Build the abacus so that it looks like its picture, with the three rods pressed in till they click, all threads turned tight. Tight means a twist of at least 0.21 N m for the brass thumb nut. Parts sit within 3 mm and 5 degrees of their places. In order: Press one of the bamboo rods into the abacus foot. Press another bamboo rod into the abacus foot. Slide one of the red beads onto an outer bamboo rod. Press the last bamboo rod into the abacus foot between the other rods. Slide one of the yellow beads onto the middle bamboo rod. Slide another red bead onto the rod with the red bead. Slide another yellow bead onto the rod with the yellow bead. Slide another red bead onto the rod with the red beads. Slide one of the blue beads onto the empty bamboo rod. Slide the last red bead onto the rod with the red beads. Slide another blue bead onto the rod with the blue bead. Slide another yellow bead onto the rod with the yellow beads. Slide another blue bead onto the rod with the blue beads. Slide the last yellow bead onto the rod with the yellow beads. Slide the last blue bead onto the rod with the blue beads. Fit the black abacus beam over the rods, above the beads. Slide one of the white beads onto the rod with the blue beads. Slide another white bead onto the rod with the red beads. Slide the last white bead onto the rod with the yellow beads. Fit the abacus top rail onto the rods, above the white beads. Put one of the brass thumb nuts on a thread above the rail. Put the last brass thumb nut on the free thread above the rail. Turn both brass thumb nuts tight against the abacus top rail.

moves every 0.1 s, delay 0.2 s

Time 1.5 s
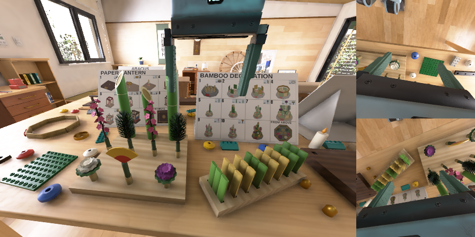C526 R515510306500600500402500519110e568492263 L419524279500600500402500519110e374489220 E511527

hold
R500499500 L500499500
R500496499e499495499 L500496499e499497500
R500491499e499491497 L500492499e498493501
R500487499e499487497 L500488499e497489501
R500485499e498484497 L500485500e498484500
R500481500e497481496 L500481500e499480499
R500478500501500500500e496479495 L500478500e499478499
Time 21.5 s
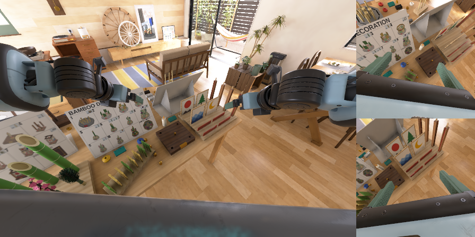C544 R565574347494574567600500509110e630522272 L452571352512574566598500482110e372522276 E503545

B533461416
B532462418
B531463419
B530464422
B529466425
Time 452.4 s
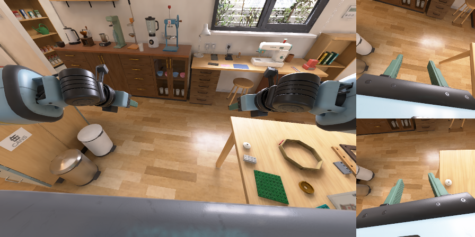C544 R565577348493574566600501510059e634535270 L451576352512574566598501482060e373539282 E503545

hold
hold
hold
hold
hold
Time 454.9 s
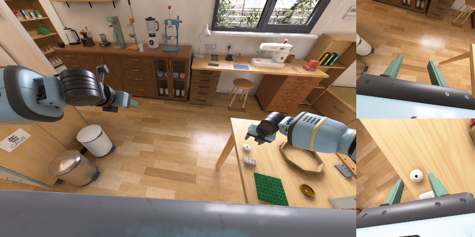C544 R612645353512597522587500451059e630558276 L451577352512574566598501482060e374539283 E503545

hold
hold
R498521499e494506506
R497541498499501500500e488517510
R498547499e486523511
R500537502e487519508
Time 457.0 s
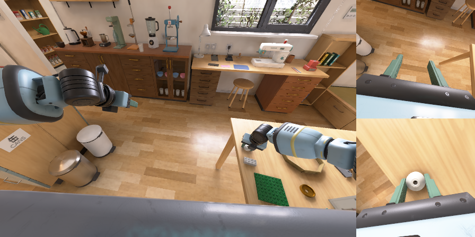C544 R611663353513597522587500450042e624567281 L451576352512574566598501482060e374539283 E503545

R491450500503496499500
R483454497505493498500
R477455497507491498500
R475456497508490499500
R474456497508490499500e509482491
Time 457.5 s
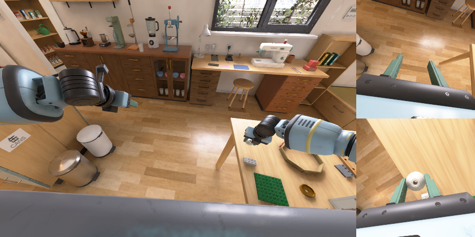C544 R607645352513595527589501455042e630558276 L451576352512574566598501482060e374539284 E503545

R474457496508490498500e507482493
R473457496508490498500
R473457496508490498500
R473456497507490499500
R474456497507490499500
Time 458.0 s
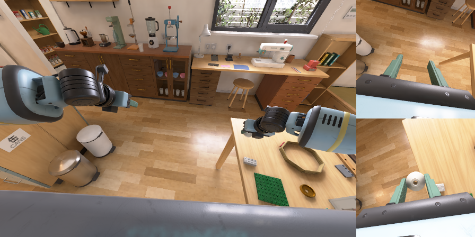C544 R593621350509590543596503473042e635548271 L451576352512574566598501482060e374539283 E503545

R473457496508489498500
R473457496508489498500
R472456496508490498500
R472456496508490499500e497483503
R472456496508490499500
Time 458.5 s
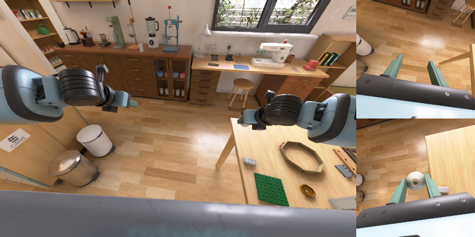C544 R578597348502582557600502493042e637542269 L451576352512574566598501482060e374539283 E503545

R475459496507490499500
R484475497504494499500
hold
R499499501
hold
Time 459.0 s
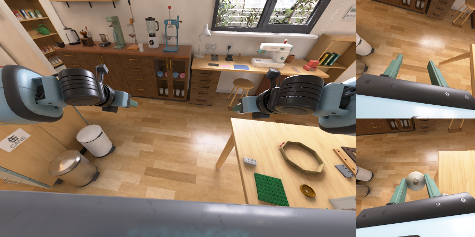C544 R565577346494574567600500509042e635535271 L451576352512574566598501482060e374539283 E503545

R500500500
B496501498
B488503496
B479506493
B471508490
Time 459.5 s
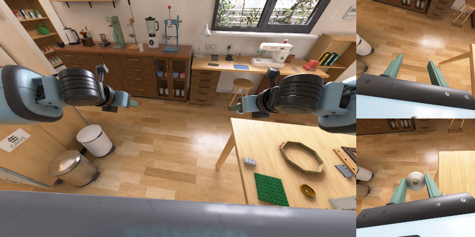C544 R565577346494574566600500509042e635535271 L451576352512574566598501482060e374539283 E503545

B464510487
B457512484
B451515482
B446516480
B441517479
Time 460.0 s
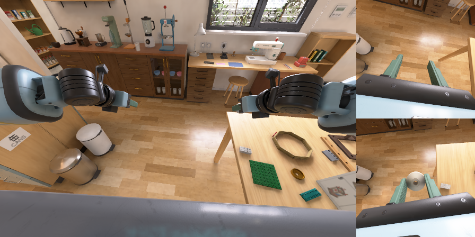C544 R565577346494574566600500509042e635535271 L451576352512574566598501482060e374539283 E503545

B437518477
B434520476
B433520476
B432520476
B433520475
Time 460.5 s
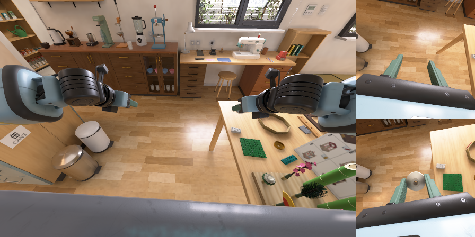C544 R565577346494574567600500509042e635535271 L451576352512574566598501482060e373539283 E503545

B434520475
B436519477
B439518478
B444516480
B449515481
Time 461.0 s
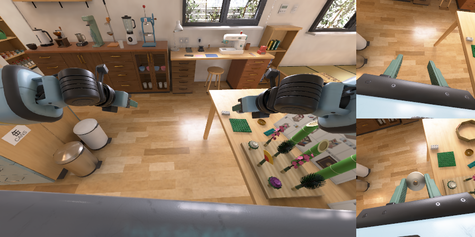C544 R565577346494574567600500509042e635535271 L451576352512574566598501482060e374539283 E503545

R501501502 B456513484
B463511486
B469509489
B477506492
B486504495
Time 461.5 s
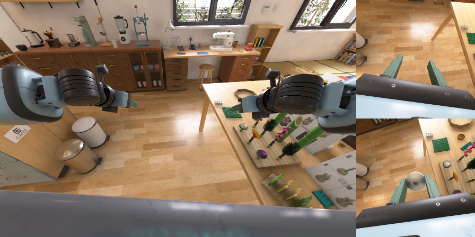C544 R565576346494574567600500509042e635535272 L451576352512574566598501482060e374539284 E503545

B494501497
B497499497
B494496493
B488492487
B482489481
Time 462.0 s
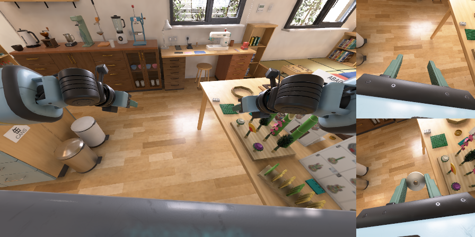C544 R565576346494574567600500509042e635535271 L451576352512574566598501482060e374539283 E503545

B476486476
B471483471
B467480466
B463477460
B459475456
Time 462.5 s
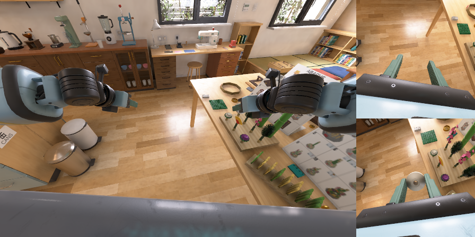C544 R565577346494574566600500509042e635535271 L451576352512574566598500482060e374539283 E503545

B455473452
B451471449
B448470445
B445468442
B442467439
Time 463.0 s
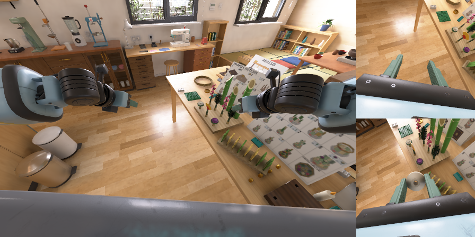C544 R565577346494574566600500509042e635535270 L451576352512574566598501482060e374539283 E503545

B440466438
B439465436
B438464435
B438464434
B438464434
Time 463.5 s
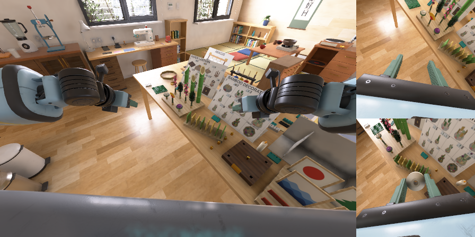C544 R565577346494574567600500509042e635535271 L451576352512574566598501482060e374539283 E503545

B438465435
B438465436
B440466438
B442467439
B445468442
